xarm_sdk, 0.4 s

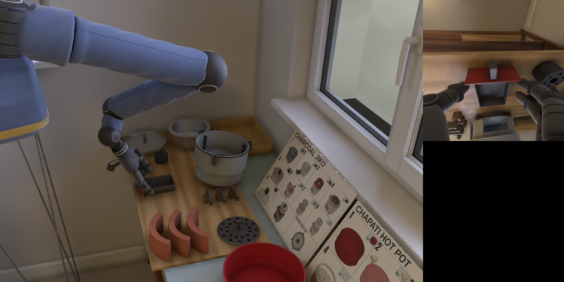R 511 -24 815, 48 -3 -88, 31 94 14, 96, tips 0 -61 176, 15 58 178, -15 57 179. Camera -96 -1410 1847, 47 73 -50, 84 -54 1
arm.set_servo_cartesian([510.9, -24.2, 814.6, 171.0, 27.6, 157.8])
arm.set_gripper_position(538)
arm.move_thumb(0.0, -61.3, 176.3)
arm.move_index(15.2, 58.3, 178.1)
arm.move_middle(-15.2, 56.8, 178.9)

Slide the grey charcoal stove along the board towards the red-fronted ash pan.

arm.set_servo_cartesian([518.9, -26.9, 859.2, 171.0, 27.7, 157.8])
arm.set_gripper_position(550)
arm.move_thumb(0.0, -61.5, 176.3)
arm.move_index(15.2, 59.3, 178.1)
arm.move_middle(-15.2, 59.5, 178.6)
